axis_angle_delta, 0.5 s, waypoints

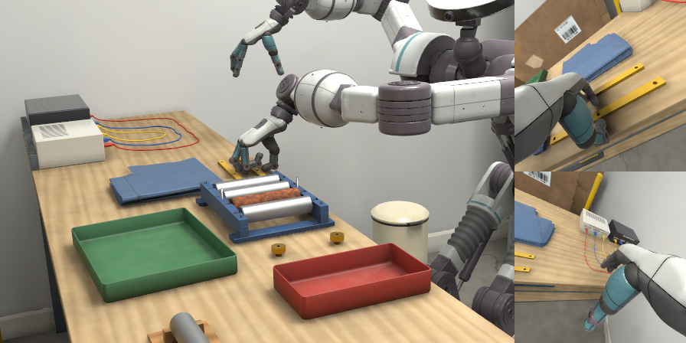R 361 -651 236, 0 0 -100, 71 -70 0, 119, tips 21 -14 152, 30 130 154, 6 130 155. L 603 -377 1, 1 1 -100, -95 32 -1, 19, tips 24 -32 133, 25 -89 135, 9 -54 91. Base. Camera 1785 1115 575, -60 -75 -29, -77 63 -4

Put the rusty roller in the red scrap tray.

right position: 0.0 0.0 0.0; thumb: 0.0 0.0 0.0
left position: 0.1 -0.1 12.6; gripper: 1.7; thumb: 0.0 0.0 0.0; index: 0.0 0.5 0.0; middle: 0.0 -0.1 0.1
base: 0.0 0.0 0.0
